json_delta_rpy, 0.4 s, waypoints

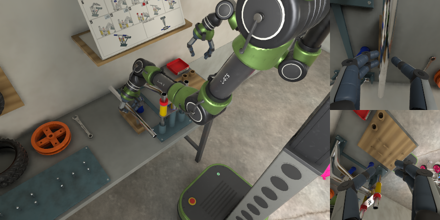R 464 -110 282, 0 0 -100, -76 -65 0, 43, tips 0 -31 146, 12 30 147, -12 30 147. L 550 248 97, 10 0 -99, 9 100 0, 26, tips 0 23 145, 12 -21 146, -12 -20 146. Base. Camera -62 656 960, 44 -46 -77, -69 -72 4

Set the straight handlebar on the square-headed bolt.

{"right": {"position": {"x": -0.2, "y": -0.1, "z": 0.1}, "thumb": {"thumb_x": 0.0, "thumb_y": -0.1, "thumb_z": 0.0}, "index": {"index_x": 0.0, "index_y": 0.1, "index_z": -0.1}, "middle": {"middle_x": 0.0, "middle_y": 0.1, "middle_z": -0.1}}, "left": {"position": {"x": 0.3, "y": -0.1, "z": -6.4}, "rotation": {"roll": -0.3, "pitch": -0.2, "yaw": 0.0}, "grip": 0.13, "thumb": {"thumb_x": 0.0, "thumb_y": -4.3, "thumb_z": 0.6}, "index": {"index_x": 0.0, "index_y": 5.9, "index_z": 0.2}, "middle": {"middle_x": 0.0, "middle_y": 2.5, "middle_z": 0.3}}, "base": {"forward": 0.1, "left": 0.1, "turn_left": 0.0}}
